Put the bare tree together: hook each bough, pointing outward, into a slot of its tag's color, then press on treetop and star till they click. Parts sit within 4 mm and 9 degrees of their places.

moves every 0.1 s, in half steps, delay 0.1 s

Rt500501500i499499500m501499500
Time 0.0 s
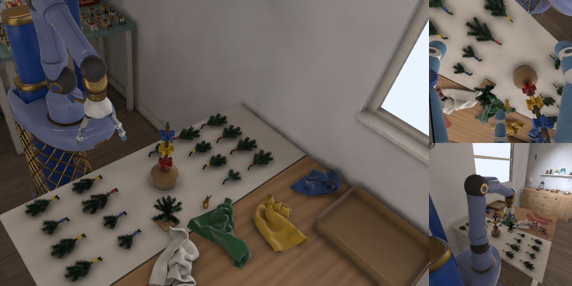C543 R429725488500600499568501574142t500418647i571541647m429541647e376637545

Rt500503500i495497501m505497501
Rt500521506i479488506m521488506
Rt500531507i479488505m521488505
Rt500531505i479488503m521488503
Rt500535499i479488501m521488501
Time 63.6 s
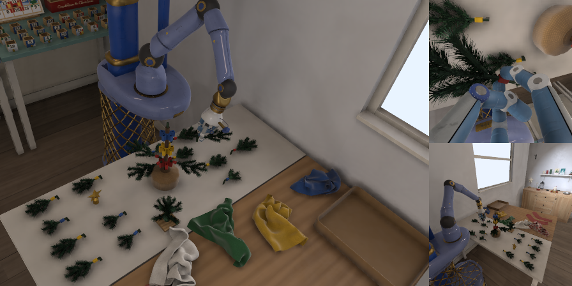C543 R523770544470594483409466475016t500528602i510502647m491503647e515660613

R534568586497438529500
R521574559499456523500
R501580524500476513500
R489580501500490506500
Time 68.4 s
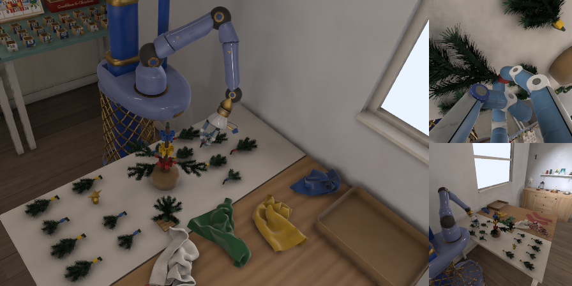C543 R527791559462585465434448445016t500528602i509503648m490503648e527676626

R470416430499552476500
R465418411499566470500
R463424404500572472500
R463432398502576476500
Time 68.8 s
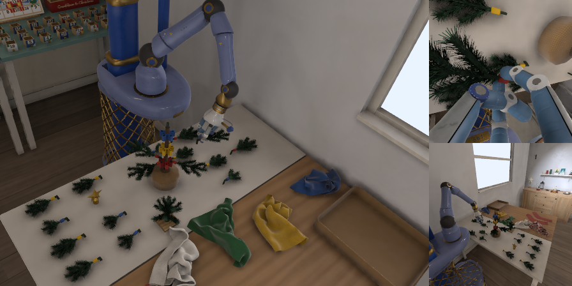C543 R520774544467592478410462477016t500528601i509503648m490503648e518663615

R461436391504580477500
R461444388507580482500
R461450388509578486500
R459460384509580492500
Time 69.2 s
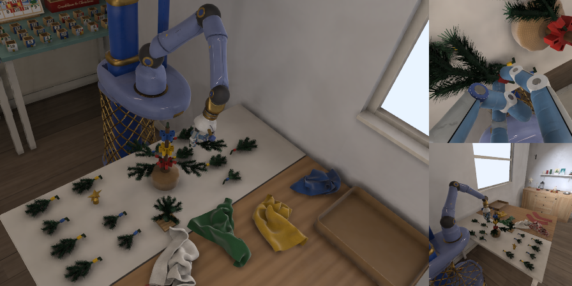C543 R512761522475597499408476530016t500528602i509503648m490503648e514661595

R455468383511580496500
R448476388514580499500
R441482396514578502500
R436492412515574504500
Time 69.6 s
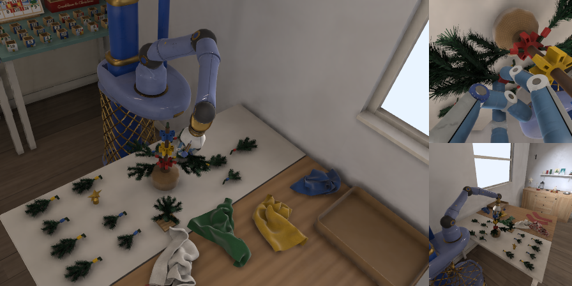C543 R502754498483596521439473575016t500528601i509503648m490503648e511674568

R436502430513566506500
R447516463509548505500
R461530496506532502500
R478534520503516503500
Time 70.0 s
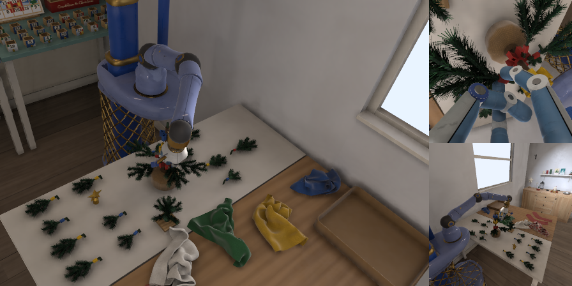C543 R490756487491593535476464590016t500528601i509503648m490503648e498688547

R490530528
R496518520
hold
hold
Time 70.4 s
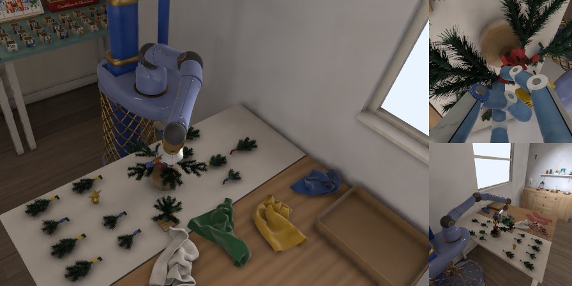C543 R487761492492593536481463591016t500528602i509503648m490503648e500687548

R500500500
R499502502500500497500
R496510507498500493500
R496518515499500489500
R497518516
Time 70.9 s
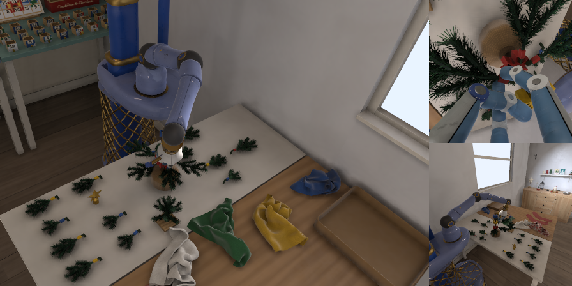C543 R487762492495593536479464591016t500528601i509503648m490503648e500686549

R497514510
R498512506
R500510503
R502508501498498499500
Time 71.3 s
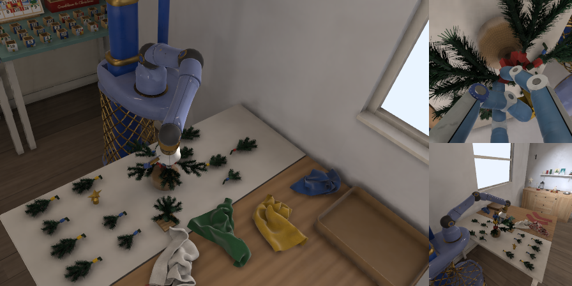C543 R487765494497593536479464591016t500528602i509503648m490503648e500685550

R499506502
R499504502498500499500
hold
Rt500498496i496503498m506502497
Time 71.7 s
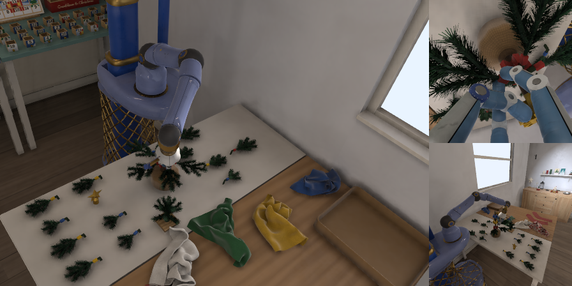C543 R487767495497594535478465591016t500528601i509503648m490503648e500685550

Rt500499499i494504497m508504496
R500500500499500502500t500500501i492505496m510505495
R502502501500500506500t500501503i488503495m513503493
R502506504505500510500t500501503i485500494m516500493
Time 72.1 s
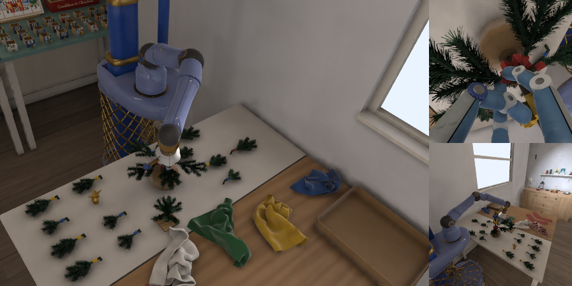C543 R487767495497594535478466591019t500528601i511507647m490507647e501686550

R500512503506500508500i482497493m518497492
R499514504506500505500
R499512504
R499508502503500500500t500500498i496498498m503497499
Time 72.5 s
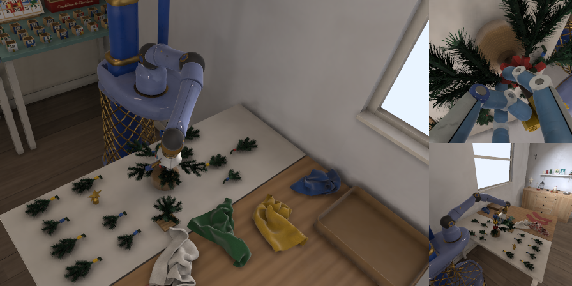C543 R487769495492592538480461590018t500528603i510506648m491506647e502689549

R499506502i493497497m505496499
Rt500500499i490497495m508495497
Rt500500501i487498494m512497496
Ri485499493m515498493
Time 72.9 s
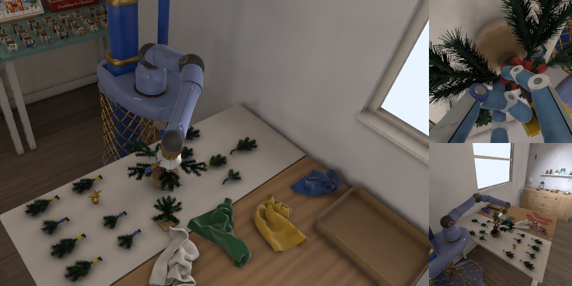C543 R487770495492592539480460589018t500529601i510503648m489503648e501690548

Ri498503497m504502497
Ri506508499m498505498
Ri507508499m493508499
Rt500500499i508507500m491507501
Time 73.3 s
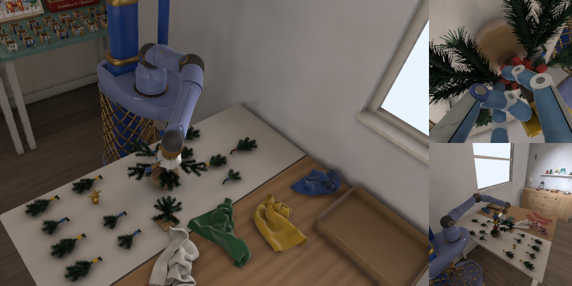C543 R487770495492592539480460589019t500529602i512505646m489504647e501690548

Rt500499498i506502501m492503501
Ri502499501m498500501
Ri499498501m501499500
Rt500500501
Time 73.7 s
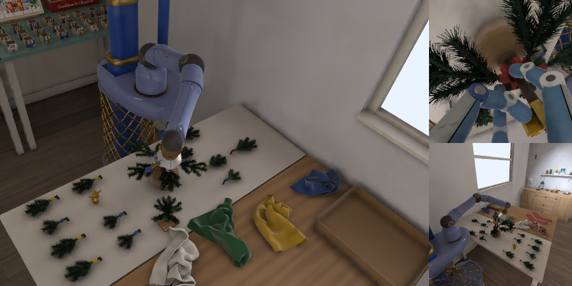C543 R487770495492592539480460589030t500528600i519510647m482509648e501690548

Rm502500499
Rt500501501i499500499
Rt500500501
Rt500500501
hold
R500496500
R501484496509500502500
R503468487516500503500
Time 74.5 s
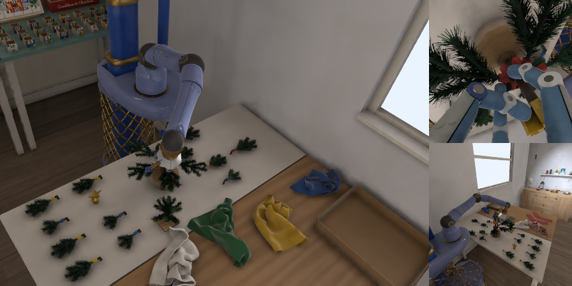C543 R487769495492591541480458589028t500528602i517510646m484509647e501690547

R506452468512500502500
R506438453505494497500
R493438452499474483500
R478448455493454468500
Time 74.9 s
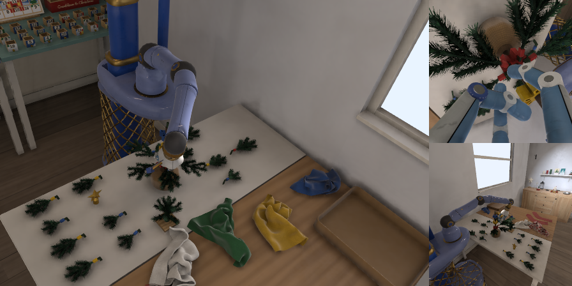C543 R488759488490589545476454585028t500528602i517510646m484509647e494694542

R466464466494438458500
R458480475493428455500
R456492481493422455500
R455496485495422456500
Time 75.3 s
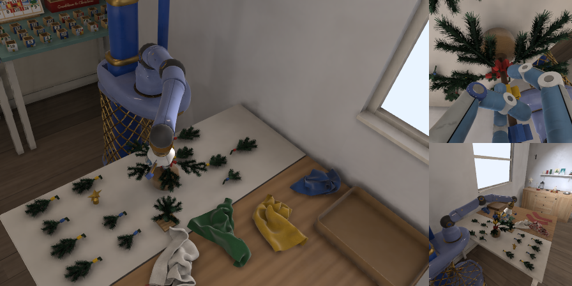C543 R480752481498592538428472564028t500528602i517510646m484509647e484691539

R453500487495422459500
R452500488494422461500
R452502491492422459500
R452504491492420459500e462500492
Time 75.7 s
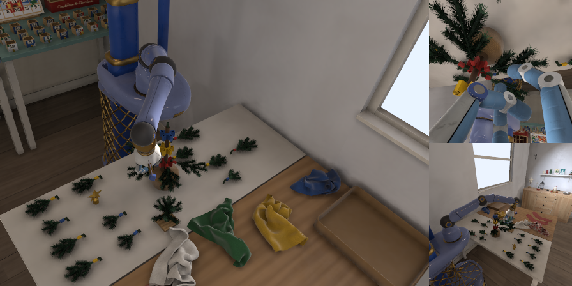C543 R470752479505593536401500513028t500528602i517510646m484509647e476688537

R451506493491420461500
R451506493491420461500
R449506496488420461500
R450508497488422461500
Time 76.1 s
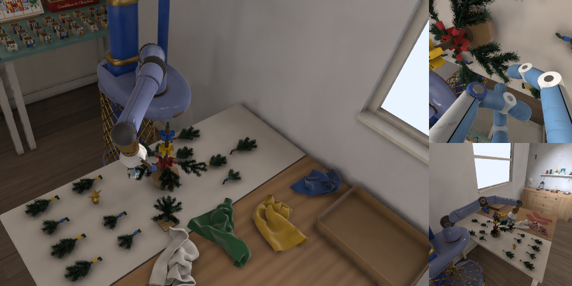C543 R460754477511593535414527456028t500528602i517510646m484509647e467688536

R452510498485420462500
R450512500485420462500
R451514503484422463500
R451516506481422463500
